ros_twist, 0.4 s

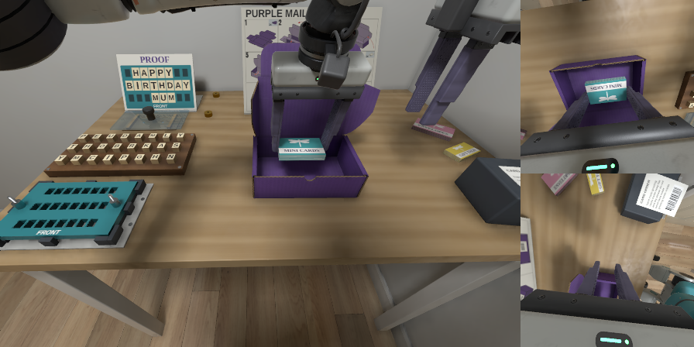R 518 -261 162, 0 0 -100, -100 -10 0, 36. L 499 -51 96, 20 3 -98, -11 99 1, 87. Base. Head 4 44. Camera 152 5 343, 72 5 -70, 7 -100 0

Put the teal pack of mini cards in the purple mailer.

right_twist: {linear: {x: 0.000, y: 0.000, z: 0.000}, angular: {x: 0.00, y: 0.00, z: 0.00}}
right_gripper: {position: 0.036}
left_twist: {linear: {x: 0.012, y: -0.033, z: -0.006}, angular: {x: 0.00, y: 0.00, z: -0.02}}
left_gripper: {position: 0.077}
cmd_vel: {linear: {x: 0.000, y: 0.000}, angular: {z: 0.000}}
head: {pan: 0.00, tilt: 0.00}
